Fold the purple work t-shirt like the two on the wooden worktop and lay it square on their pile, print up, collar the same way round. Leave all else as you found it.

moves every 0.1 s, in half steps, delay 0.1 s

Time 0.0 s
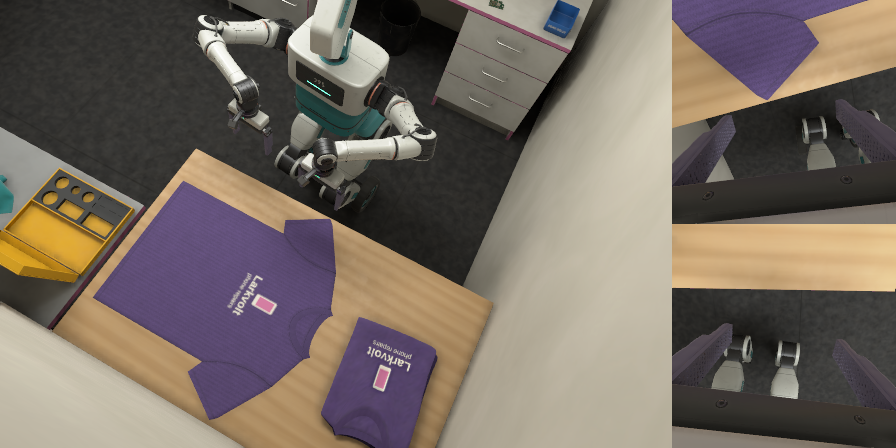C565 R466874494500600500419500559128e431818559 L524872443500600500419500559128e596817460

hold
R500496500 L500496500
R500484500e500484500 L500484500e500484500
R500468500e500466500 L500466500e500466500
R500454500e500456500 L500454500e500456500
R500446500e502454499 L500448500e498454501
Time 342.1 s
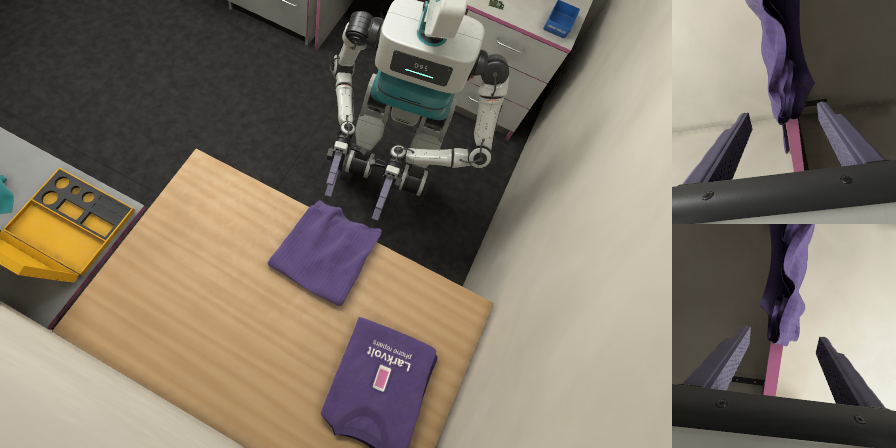C565 R534915471474500404500400500084e549907611 L577915447465500406500600500084e674897504

hold
hold
R499504492496500502522 L501502492494500503522
R501506486490500505500e476502480 L503502484488500505500
R498504480489500507500e469502473 L498504480489502507500
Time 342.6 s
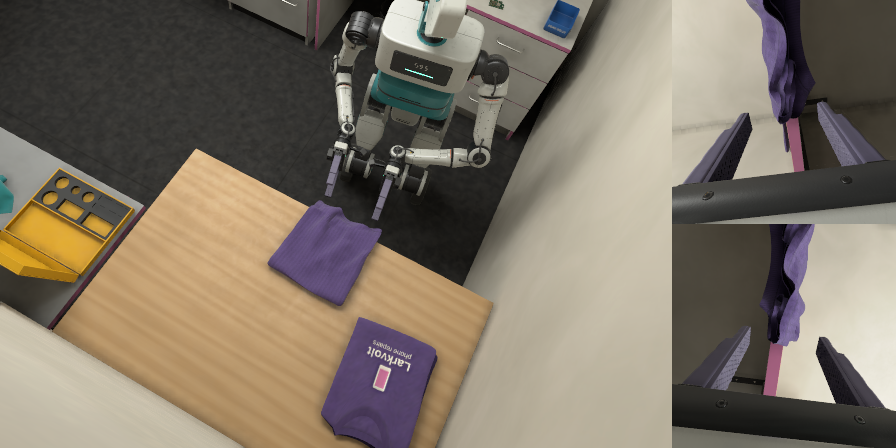C565 R534916470474499404501400501084e548907610 L577915447466498406499600498084e673898504

R496502480489500507500e463502469 L494504482491502507500
R494502478490500505500 L492504481490500505500
R494504476492500505500 L490504477492500505500
R493504472492500505500 L489504473492500505500
R491502467492500505500 L489502469492500505500
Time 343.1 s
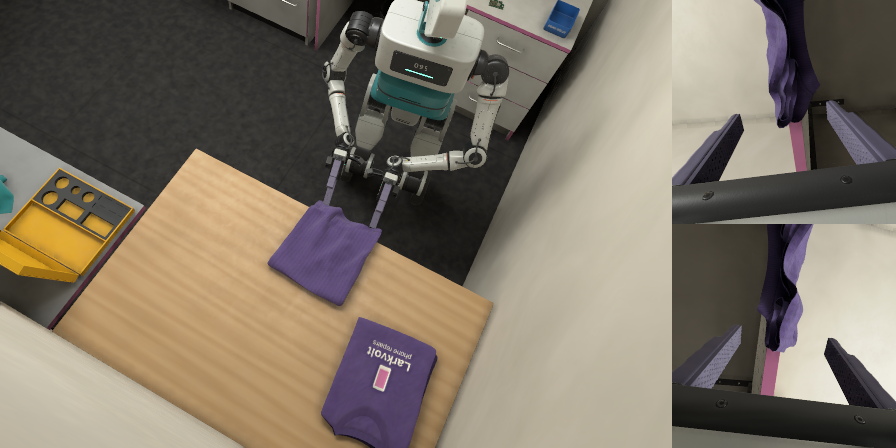C565 R532917464474487404507401512106e538908599 L575917440466486407493599488106e667897503

R489502463494500505500 L487502465494500503500
R490502461494500503500 L486502461494500503500
R490502461 L486502461496500502500
R491502463498498502500 L487502463498500502500
R489500465 L487500465
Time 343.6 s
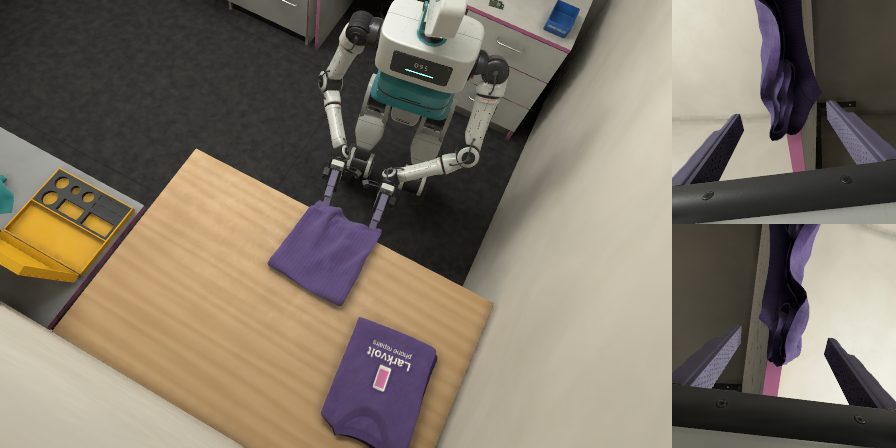C565 R529917453474480405510402517106e535908587 L572917430466480408490598482106e660895502

R487498467500500500500 L485498467
R489496471 L487496473
R490494479502500500497 L490494481502500500497
R495492488 L495490488
R500488496500500500500 L498486496
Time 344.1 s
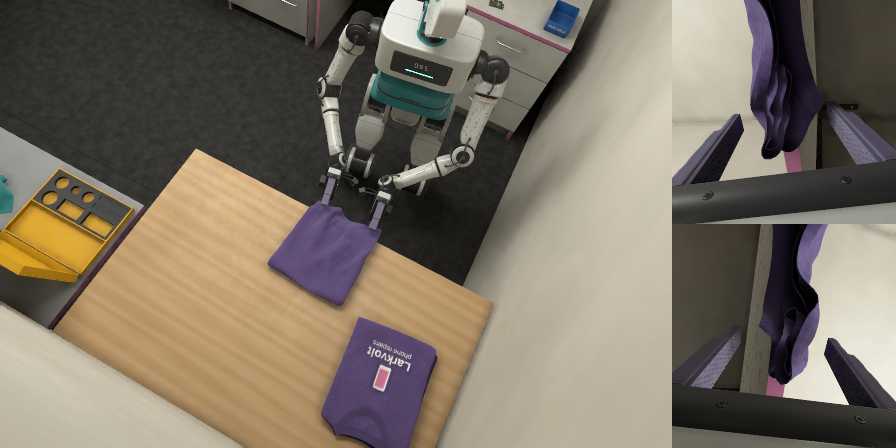C565 R527916446475480405511402518106e534907581 L569916423466480408489598482106e655893501

R500486500 L500486500500500500497
R500486502500500500491 L502486500500500500491
R500488504 L502488504
R503490506500500500494 L503492508498500500494
R505494510 L505494512
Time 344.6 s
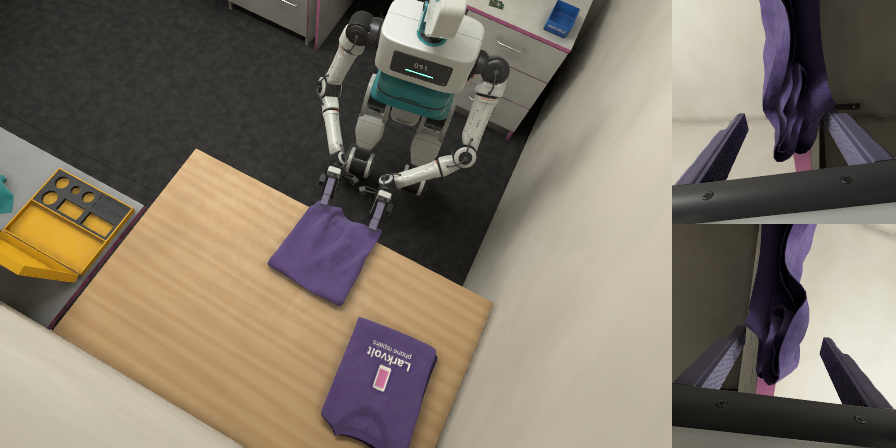C565 R527913446475480405511402517094e534908582 L569913423466480408490598483094e657893500

R505496514500500500494 L507496513500500500495
R506496518 L507496515
R506496518498500500495e510502517 L507496515500500500495
R505498516e511502515 L505496514
R507496511500500500497e505502514 L505496512500500500496
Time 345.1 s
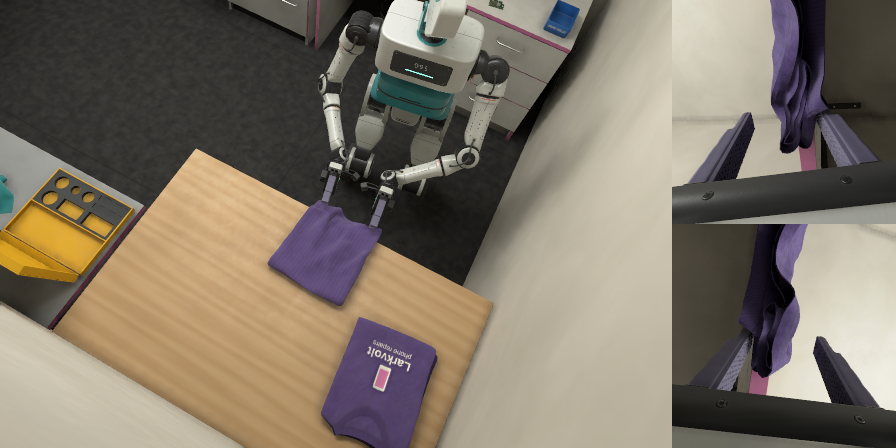C565 R528911450475480405511402518077e536908586 L570911427466480408490598483078e661894500

R505492508 L503494508
R500490504 L502490504
R500486502 L500488502
R500486500 L500486500e503492492
R500486500 L500486500
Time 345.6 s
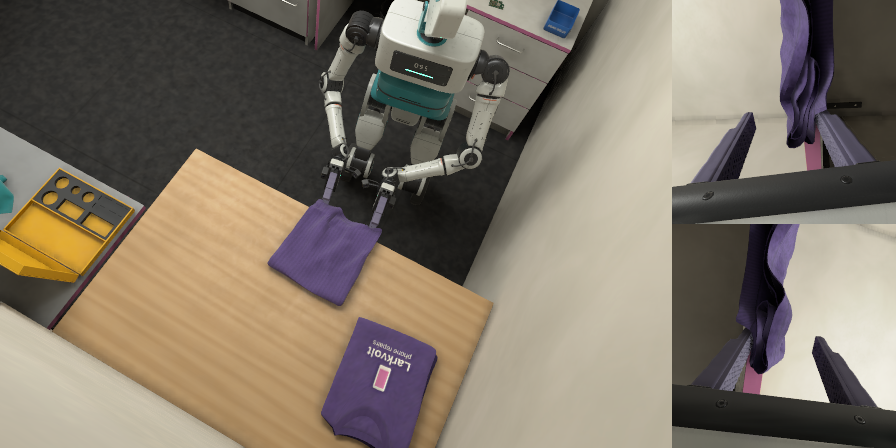C565 R529909452475480405511402518074e537909589 L571909429466480408490598483074e663894500

R500488500 L500488500
R500494500 L500492500
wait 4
R500500500500500500486 L500500500500500500486
hold
hold
